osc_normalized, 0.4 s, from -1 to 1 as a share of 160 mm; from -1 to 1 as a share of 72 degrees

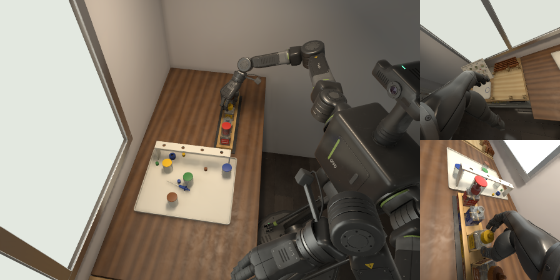R 230 -617 121, 0 0 -100, 90 43 0, 44, tips 15 17 125, 24 76 125, 6 76 126, -10 40 64, -22 40 56. L 477 234 561, 0 0 -100, -100 0 0, 96, tips 15 12 123, 21 -106 124, 4 -106 125, -13 -107 122, -28 -104 102. Base. Camera 618 339 1154, -17 -59 -79, -96 28 0

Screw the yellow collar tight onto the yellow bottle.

[0.002, 0.001, 0.002, 0.000, -0.004, 0.666, 0.08, 0.000, 0.000, 0.000, 0.000, 0.000, 0.000, 0.000, 0.000, 0.000, 0.001, 0.000, 0.009, 0.000, -0.005, 0.018, 0.007, 0.000, -0.002, 0.000, 0.000, 0.000, -1.00, 0.000, 0.000, 0.000, 0.000, 0.000, 0.000, 0.000, 0.000, 0.000, 0.000, 0.000, 0.000, 0.000, 0.000, 0.000, 0.000, 0.000, 0.000]
